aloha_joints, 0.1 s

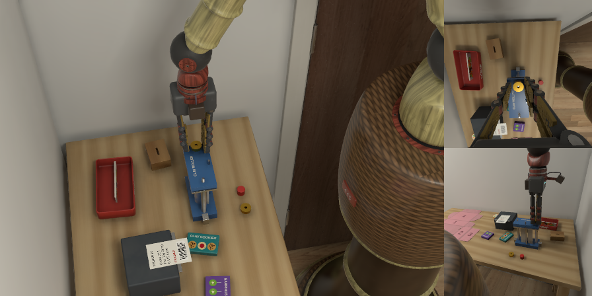R joints 26 20 37 97 1 25 -110, 485 -222 163, 0 1 -100, -99 13 0, 32. Torso joints 394. Camera 749 713 1359, -21 -59 -78, -95 32 0
[0.460, 0.357, 0.651, 1.694, 0.014, 0.442, -1.915, 0.24, 0.394]

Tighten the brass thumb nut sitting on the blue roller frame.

[0.457, 0.357, 0.652, 1.690, 0.006, 0.448, -2.446, 0.24, 0.394]
